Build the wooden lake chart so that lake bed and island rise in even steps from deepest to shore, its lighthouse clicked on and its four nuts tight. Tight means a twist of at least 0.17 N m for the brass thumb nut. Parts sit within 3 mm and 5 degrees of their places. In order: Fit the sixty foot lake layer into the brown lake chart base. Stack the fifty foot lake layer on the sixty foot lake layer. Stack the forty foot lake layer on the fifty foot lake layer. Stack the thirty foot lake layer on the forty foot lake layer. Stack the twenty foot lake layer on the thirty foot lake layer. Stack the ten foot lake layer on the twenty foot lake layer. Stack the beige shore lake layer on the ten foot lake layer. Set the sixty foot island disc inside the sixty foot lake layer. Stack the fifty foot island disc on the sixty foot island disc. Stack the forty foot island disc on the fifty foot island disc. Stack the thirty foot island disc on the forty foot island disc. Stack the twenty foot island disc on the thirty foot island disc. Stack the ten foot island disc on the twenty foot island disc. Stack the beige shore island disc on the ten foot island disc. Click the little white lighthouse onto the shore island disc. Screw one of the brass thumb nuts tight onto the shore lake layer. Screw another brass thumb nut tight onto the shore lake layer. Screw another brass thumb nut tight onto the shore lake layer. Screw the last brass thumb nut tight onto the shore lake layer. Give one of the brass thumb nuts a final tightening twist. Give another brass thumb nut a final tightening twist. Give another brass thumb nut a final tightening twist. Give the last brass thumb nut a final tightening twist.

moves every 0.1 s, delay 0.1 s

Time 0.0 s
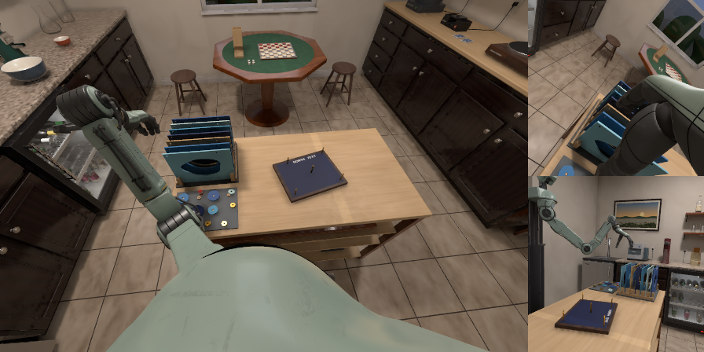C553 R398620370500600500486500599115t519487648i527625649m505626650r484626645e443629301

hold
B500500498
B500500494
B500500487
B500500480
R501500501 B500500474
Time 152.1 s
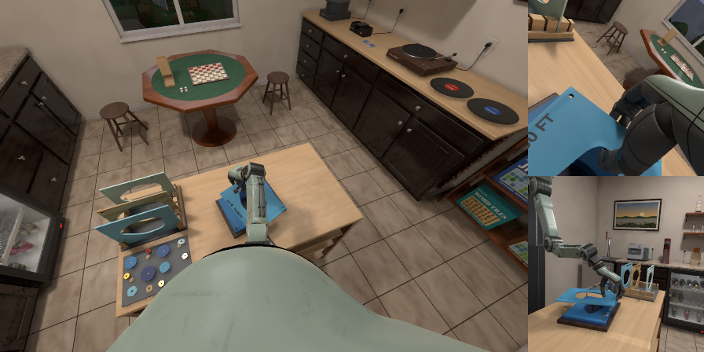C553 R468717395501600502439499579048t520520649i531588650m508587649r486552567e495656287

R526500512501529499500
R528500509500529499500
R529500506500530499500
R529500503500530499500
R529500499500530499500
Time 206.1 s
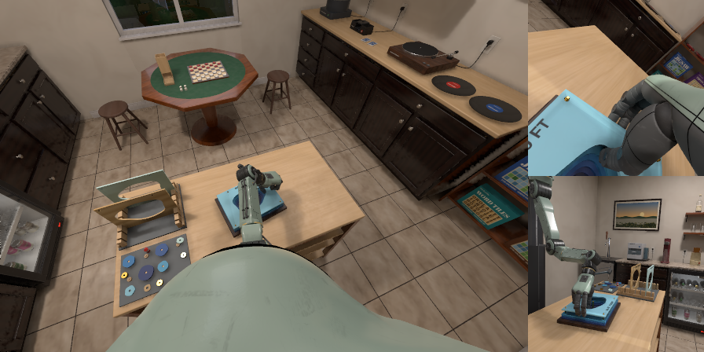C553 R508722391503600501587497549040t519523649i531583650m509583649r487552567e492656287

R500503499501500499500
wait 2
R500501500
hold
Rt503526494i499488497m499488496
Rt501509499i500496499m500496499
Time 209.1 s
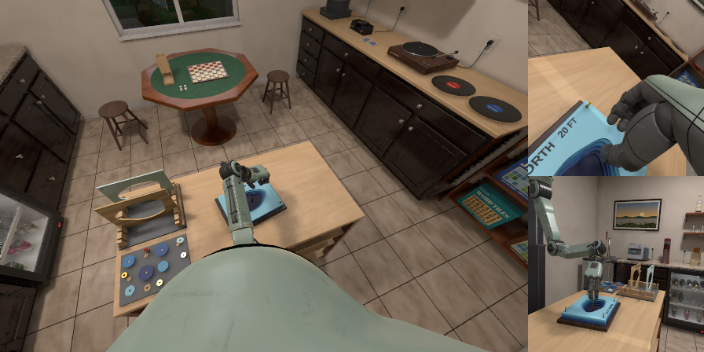C553 R489706390504600504578494563031t520530649i531580650m508581650r487548580e487657283

R449481496501486500500t500501500i500499500m500499500r500499500
R449481496500486500500t500502500i500498500m500499500r500499500
R448481496500487500500t500507498i500496499m500496499r500500498
R448481497501487500500t500501500i500501500m500501500r500501500
R449481497501487500500i500502500m500501500
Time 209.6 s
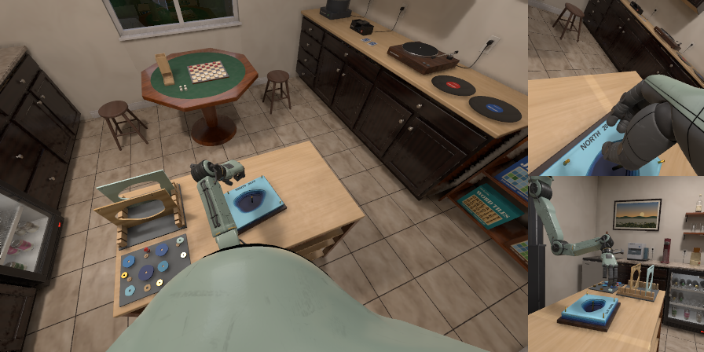C553 R460695388505600506559492580021t520536648i531576649m508577649r487548578e480657281

R449481496500487500500
R449481496500487500500
R449481497501487500500
R449482496501487501500t500499500
R449481496500487501500
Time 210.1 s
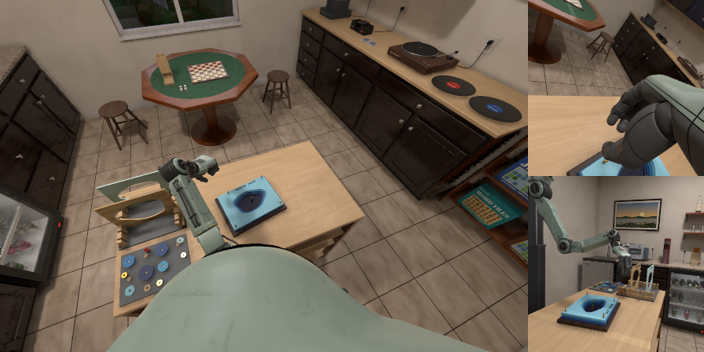C553 R432685387504600509537490592026t519534648i531579650m508579649r487549579e470654283

R449481496500486500500
R448483497501486500500
R448485496501487500500
R448489496501487500500
R447494496501486501500
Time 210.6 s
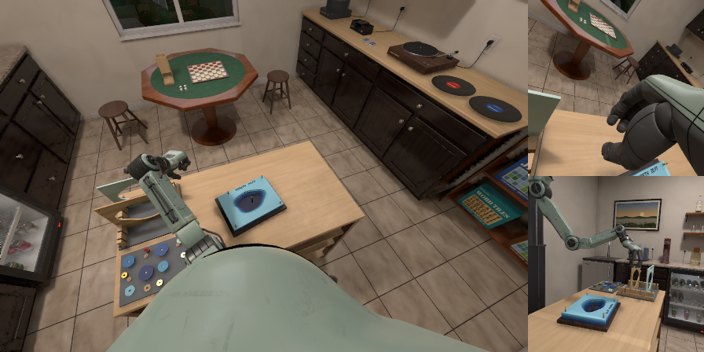C553 R400675385502599511510489599027t519533648i531579650m508579649r487549579e456646287

R446498496501486501500
R446500496501486501500
R446500497501485501500
R446501496501486501500
R446501496501486501500
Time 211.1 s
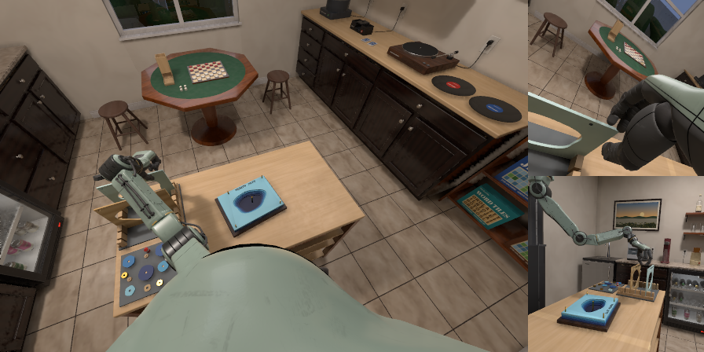C553 R373675383499599512486488598027t519533648i531579650m508579649r487549579e446639290

R448501497501486501500
R457502497501489502500
R468503498501492502500
R481503499500494501500
R491502500500497501500
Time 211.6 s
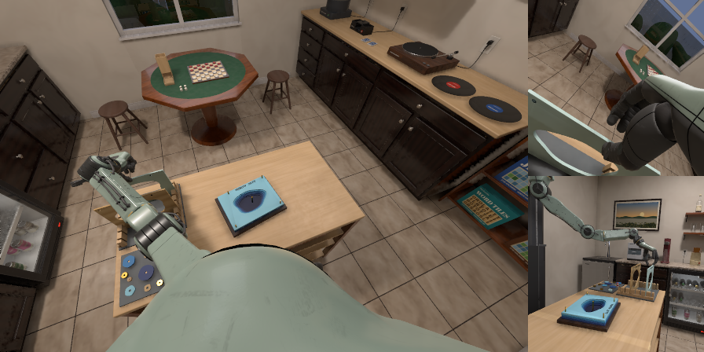C553 R349676381496599513466487593027t519533648i531579650m508579649r487549579e434626293

hold
hold
hold
hold
R501502501t500501500i500499500m500499500
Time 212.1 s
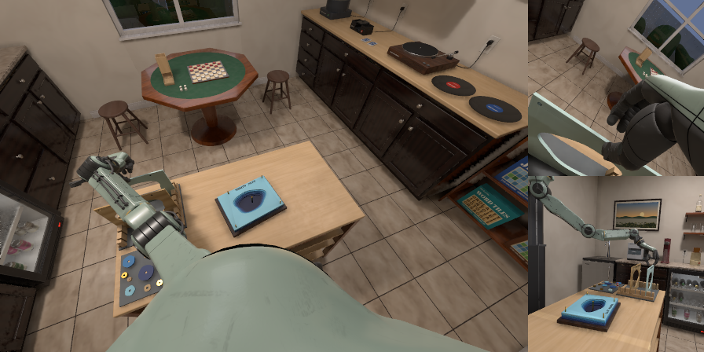C553 R348677381495599513464487592027t519533648i531579650m508579649r487549579e433625294

R501506501t500505500i500496500m500496500
R501509500
R501511500t500504500i500496500m500496500
R501513500t500504500i500495500m500496500
R501513500m500496500
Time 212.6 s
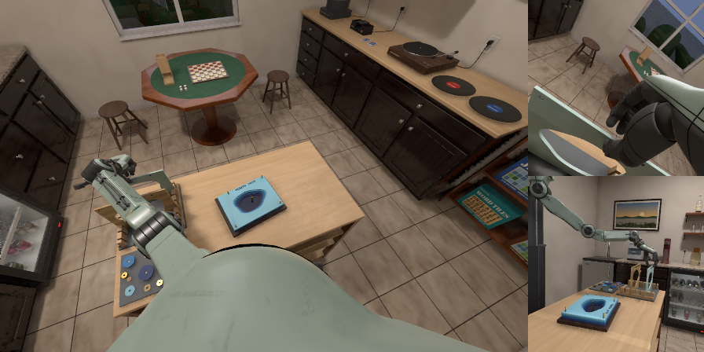C553 R348681382496599513465487593018t520538648i531575650m508574649r487549579e433625294

R500510500t500504500i500495500m500496500
R500507500t500504500i500495500m500496500
R500505500t500504500i500495500m500496500
R500504500t500504500i500495500m500496500
Rt500504500i500495500m500495500
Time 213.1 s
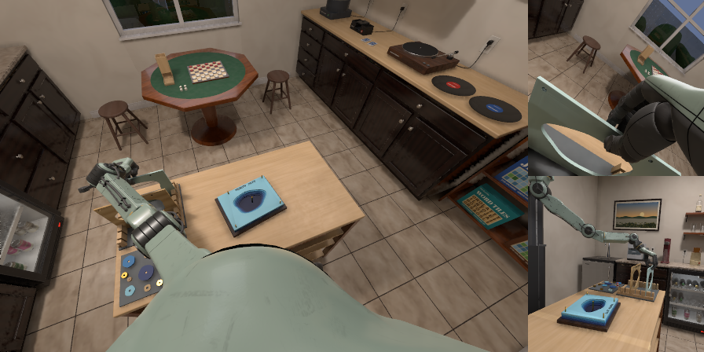C553 R348686382495599513465486593005t520544649i531567650m508568650r487549579e433624294

Rt500499500i500499500m500495500
Rt500506498i499496499m500498499
Rt502519493i498491496m499494496r500500497
Rt503531487i497486494m499489493
R500498500t504532486i496485493m499487492r500500496
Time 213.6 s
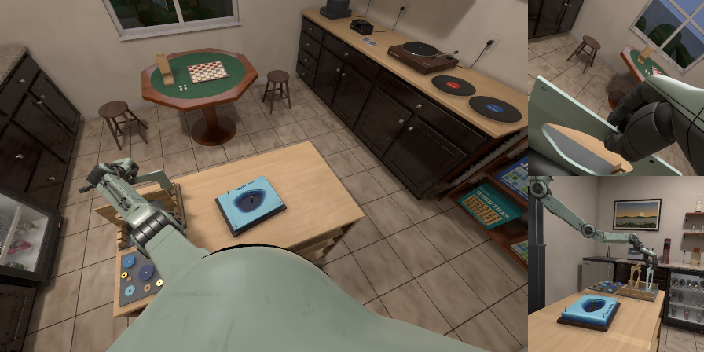C553 R348686382495599513465487593001t520545648i531565650m508565649r487549578e433624294

R500494500i496484493m499486493r500500497
R500485500499500500500r500500497
R501477500498500499500r500500497
R502466502497500499500r500501497
R506461503495500498500
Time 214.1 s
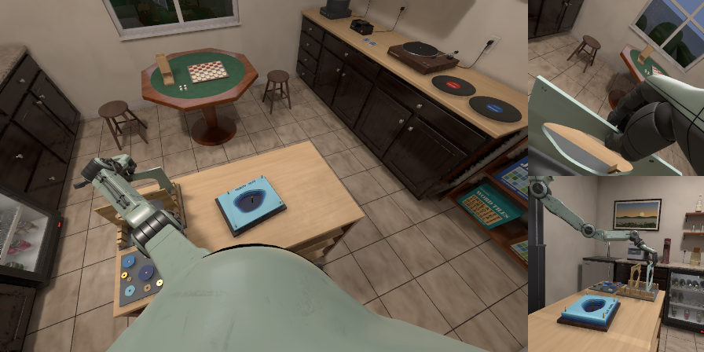C553 R349679382496599511465489593000t520546648i531565650m509565649r487549573e433624295

R515465507496500498500r500501497
R526472511497500499500
R539483515r500501497
R546491518
R550497520
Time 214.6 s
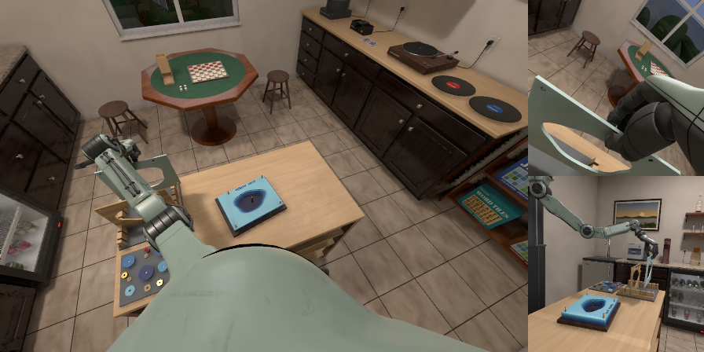C553 R362664387498600506465494593000t520546648i531564650m509565649r487551569e438626298

R551498520
R551499520499500499500
R550499520
R550499520
R551499519
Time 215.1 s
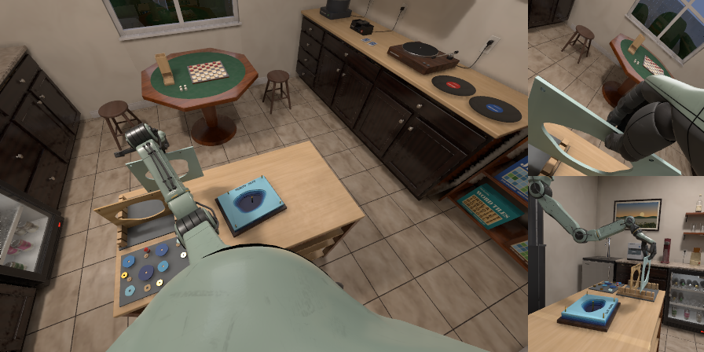C553 R390664398498600505464495593000t520546648i531564650m509565649r487551568e453634302

R551498518
R551499516501500500500
R549500508504499501500
R548501497506499503500
R546502486509499504500
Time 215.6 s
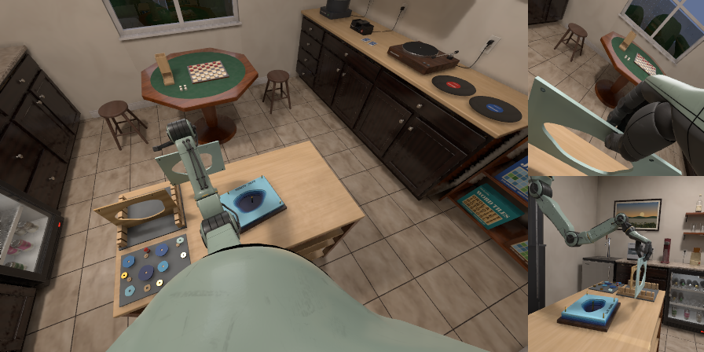C553 R418663405496600509464490593000t520546648i531564650m509565649r487551568e467641302

R544503477512498505500
R542504473513497505500
R541504472513498505500
R541505472513498506500
R541506472513497506500
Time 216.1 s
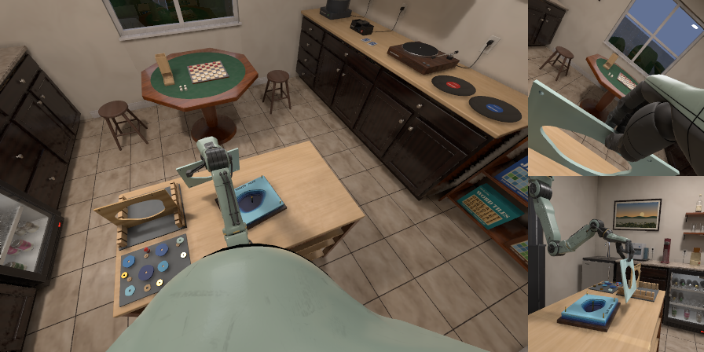C553 R441665393486594532462466586000t519546648i531564650m509565650r487551568e485658280

R542506472513497506500
R541507473513497506500
R540509474512498506500
R536510476511498506500
R531509479510498505500
